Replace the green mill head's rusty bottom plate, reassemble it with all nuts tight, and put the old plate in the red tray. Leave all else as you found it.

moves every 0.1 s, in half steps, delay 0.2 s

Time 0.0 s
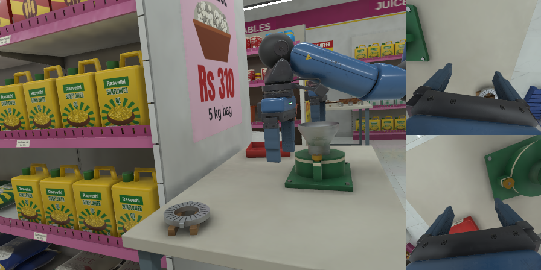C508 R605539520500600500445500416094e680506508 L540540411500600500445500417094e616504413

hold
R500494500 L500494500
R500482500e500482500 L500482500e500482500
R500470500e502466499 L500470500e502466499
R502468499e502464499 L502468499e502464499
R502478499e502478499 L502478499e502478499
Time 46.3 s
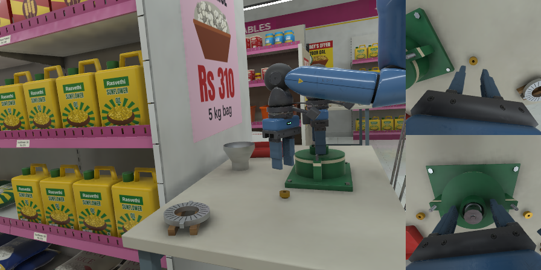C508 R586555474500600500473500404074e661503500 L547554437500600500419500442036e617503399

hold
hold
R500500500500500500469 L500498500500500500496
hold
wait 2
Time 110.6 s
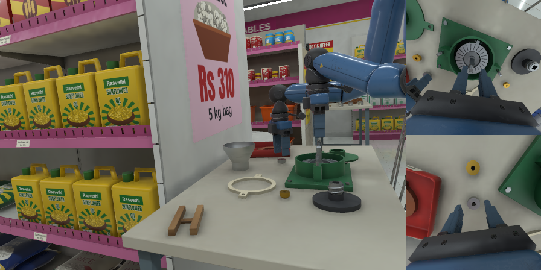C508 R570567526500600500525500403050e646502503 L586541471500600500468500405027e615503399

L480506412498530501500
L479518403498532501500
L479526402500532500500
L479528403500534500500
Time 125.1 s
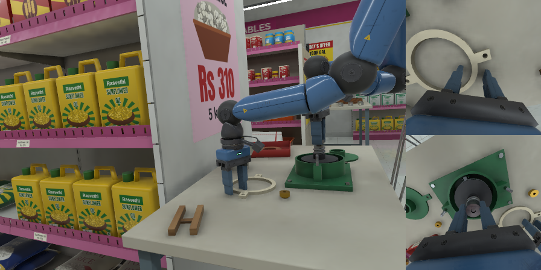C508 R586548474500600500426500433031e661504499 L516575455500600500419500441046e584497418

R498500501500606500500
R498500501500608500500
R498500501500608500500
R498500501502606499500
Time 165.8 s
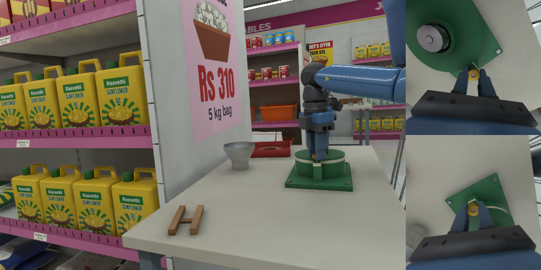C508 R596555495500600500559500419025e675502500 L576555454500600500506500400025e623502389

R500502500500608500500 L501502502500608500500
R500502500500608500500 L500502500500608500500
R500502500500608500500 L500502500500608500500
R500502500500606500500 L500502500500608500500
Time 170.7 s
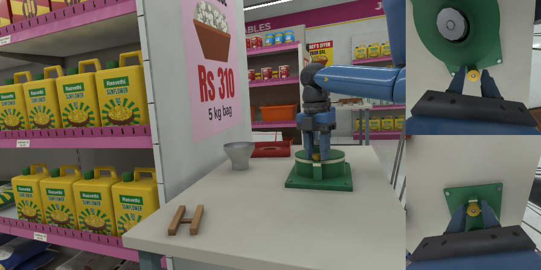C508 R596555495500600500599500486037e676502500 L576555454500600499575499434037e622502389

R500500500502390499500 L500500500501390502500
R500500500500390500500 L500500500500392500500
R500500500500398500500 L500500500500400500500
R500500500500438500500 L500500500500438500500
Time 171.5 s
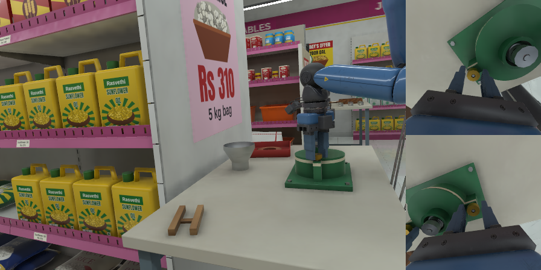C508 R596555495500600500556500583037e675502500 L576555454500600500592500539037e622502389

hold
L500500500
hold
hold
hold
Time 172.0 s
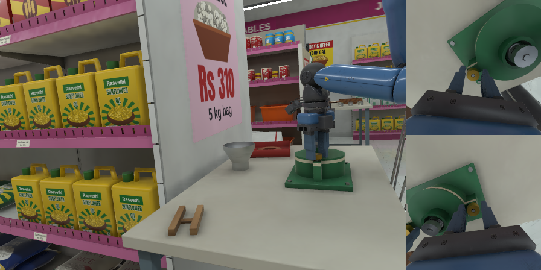C508 R596555495500600500557500582026e675502500 L576555454500600500592500539035e622502389

R500500500500506500500 L500500500500508500500
R500500500500546500500 L500500500500548500500
R500500500500588500500 L500500500500588500500
R500500500500606500500 L503500501500606500500
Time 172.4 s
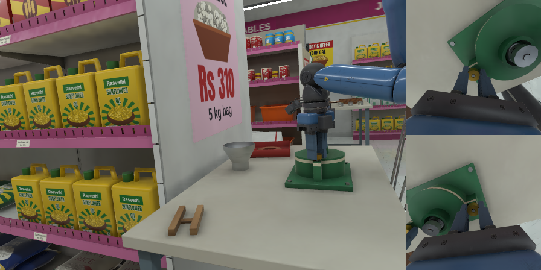C508 R596555495500600500562500579025e675502500 L576555454500600500595500532025e622502389

R500500500500608500500 L503500501500608500500
R500500500500610500500 L503500501500610500500
R500500500501610502500 L503500501500610500500
R500500500501610502500 L502500499500610500500
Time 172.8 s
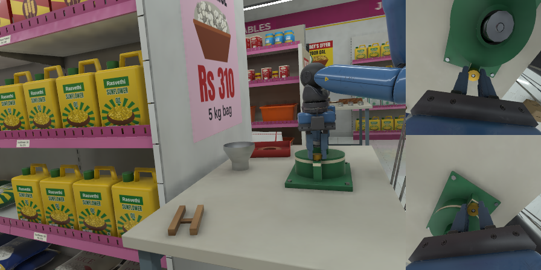C508 R596555495500600500599499511025e675502500 L576555454500600500589500455025e623502389

R500500500500610500500 L502500499499610498500
R500500500501608502500 L502500499499608498500
R500500500501608502500 L502500499500608500500
R500500500500610500500 L502500499500610500500
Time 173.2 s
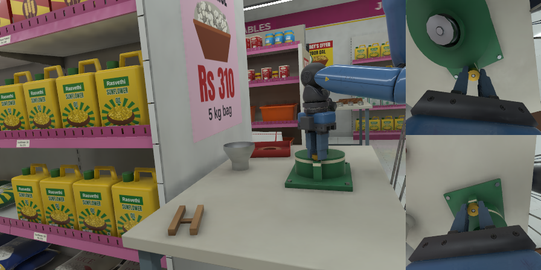C508 R596555495500600500567500426025e675502500 L576555454500600500516500401025e623502389

R500500500501610502500 L502500499499610498500
R500500500501610502500 L502500499499610498500
R500500500500610500500 L502500499500610500500
R500500500500610500500 L502500499500610500500
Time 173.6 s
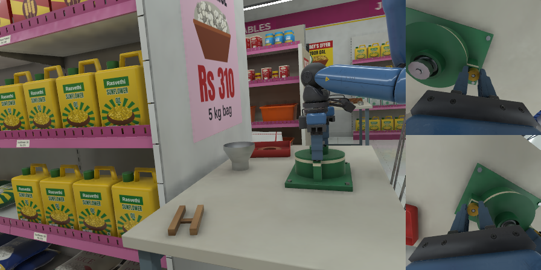C508 R596555495500600500500500400025e675502500 L576555454500600500446500416025e623502389

R500500500500608500500 L500500500500610500500
R500500500500608500500 L500500500500608500500
R500500500500610500500 L500500500500608500500
R500500500500610500500 L500500500498610501500
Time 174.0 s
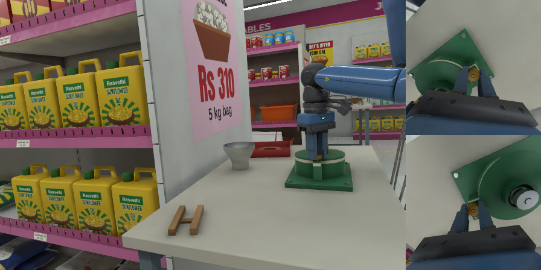C508 R596555495500600500426500433025e675502500 L576555454500600500401500484025e623502389

R500500500500610500500 L500500500498610501500
R500500500500610500500 L500500500500610500500
R500500500500610500500 L500500500500610500500
R500500500500610500500 L500500500500610500500
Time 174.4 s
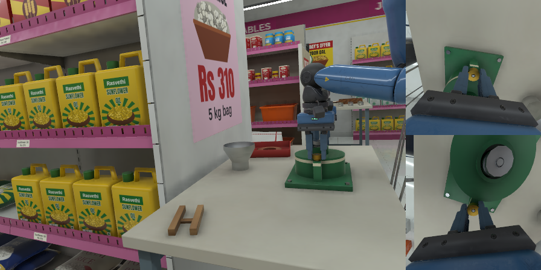C508 R596555495500600500401500510025e675502500 L576555454500600500422500562025e623502389

R501500502500608500500 L500500500500608500500
R501500502500608500500 L500500500500608500500
R501500502500602500500 L500500500500602500500
R501500502500564500500 L500500500500564500500
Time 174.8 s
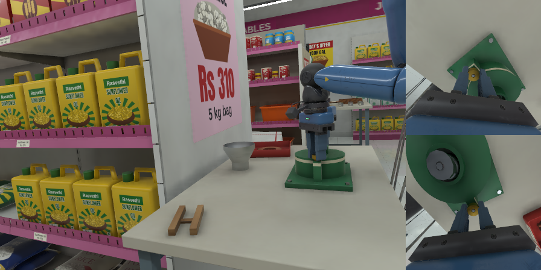C508 R596555495500600500441500580025e675502500 L576555454500600500494500600025e623502389

hold
hold
R500500500500500500500 L500500500500500500500
hold
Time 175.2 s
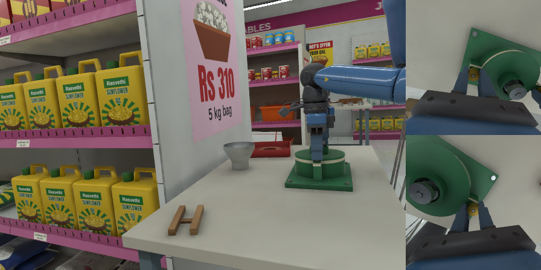C508 R596555495500600500476500597025e675502500 L576555454500600500532500595025e623502389

hold
R500500500500500500512 L500500500500500500512
hold
hold
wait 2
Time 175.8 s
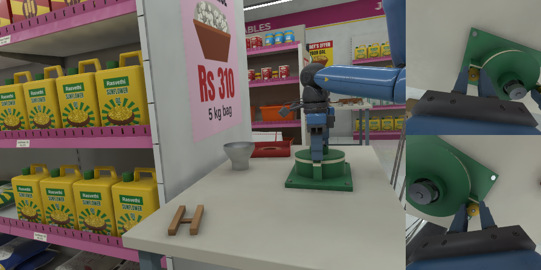C508 R596555495500600500476500597037e675502500 L576555454500600500532500595037e623502389

hold
R500500500500492500500 L500500500500492500500
R500500500500452500500 L500500500500454500500
R500500500500412500500 L500498500500412500500
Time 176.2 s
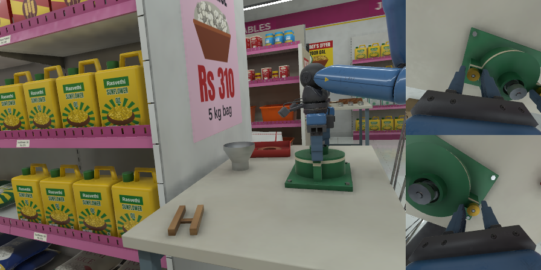C508 R596555495500600500474500596037e675502500 L576555454500600500530500595037e623502389

R500500500500394500500 L500498500500394500500
R500500500500392500500 L500500500500392500500
R500498500500392500500 L500500500500390500500
R500498500500390500500 L500500500500390500500
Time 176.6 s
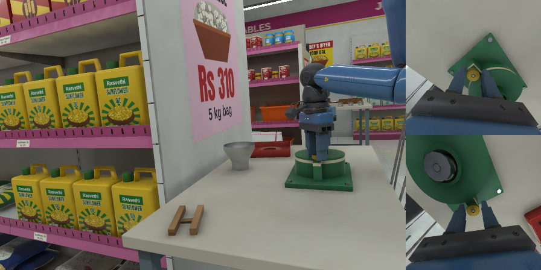C508 R596555495500600500415500553037e675502500 L576555454500600500458500591037e623502389

R500500500500390500500 L500500500500392500500
R500500500500390500500 L502500499500390500500
R500500500500392500500 L502500499500390500500
R502500499500392500500 L500500500500392500500
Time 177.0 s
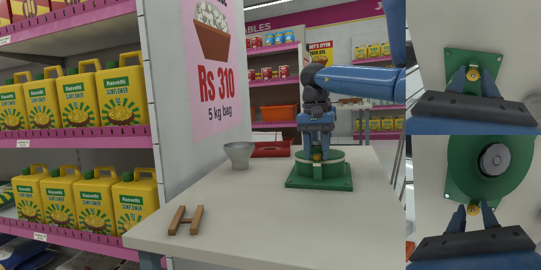C508 R596555495500600500404500473037e675502500 L576555454500600500404500529037e623502389

R502500499500390500500 L500500500500392500500
R500498500500390500500 L500498500500390500500
R500498500500390500500 L500498500499390498500
R500500500500390500500 L500500500500390500500
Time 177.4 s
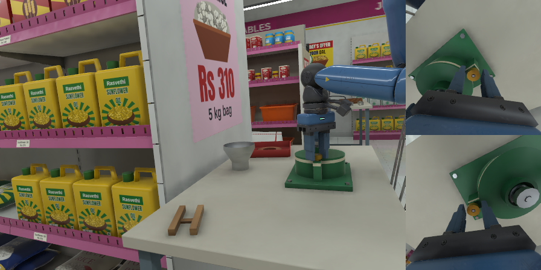C508 R596555495500600500456500410037e675502500 L576555454500600500414500448037e623502389

R500500500502390499500 L500500500500390500500
R500500500502392499500 L500500500500392500500
R500500500500392500500 L500500500500392500500
R500500500500390500500 L500500500500390500500
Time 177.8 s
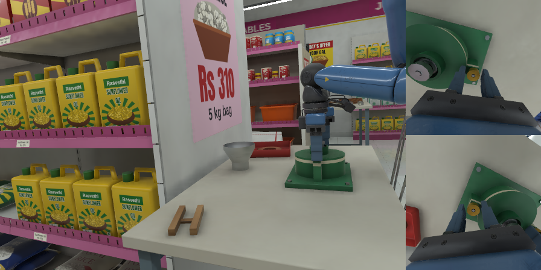C508 R596555495500600500537500407037e675502500 L576555454500600500481500402037e623502389

R500500500500390500500 L500498500500390500500
R500498500500390500500 L500498500500390500500
R500498500500392500500 L500500500500390500500
R500500500500392500500 L502500499500392500500
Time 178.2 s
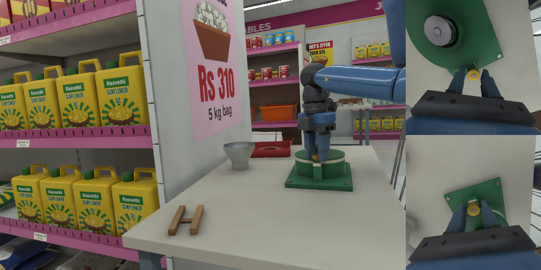C508 R596555495500600500597500476037e675502500 L576555454500600500568500427037e623502389

R500500500500390500500 L502500499501392502500
R500500500500390500500 L500500500501390502500
R500500500500390500500 L500500500500390500500
R500500500500398500500 L500500500500398500500
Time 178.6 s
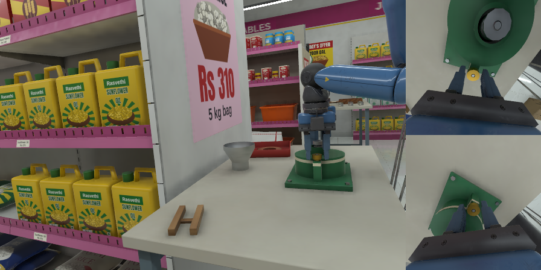C508 R596555495500600500583500556037e675502500 L576555454500600500600500502037e623502389

R500500500500438500500 L500500500500438500500
R500500500500480500500 L500500500500480500500
hold
L500498500500500500500
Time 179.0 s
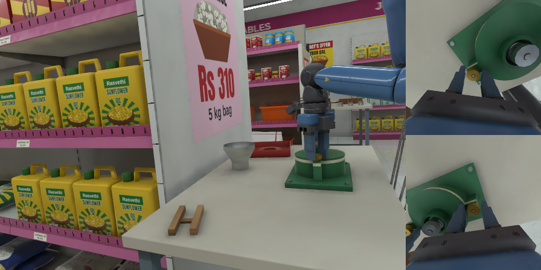C508 R596555495500600500556500583037e675502500 L576555454500600500592500539037e623502389

R502498499500500500477 L500498500500500500477
hold
R500500500
hold
hold
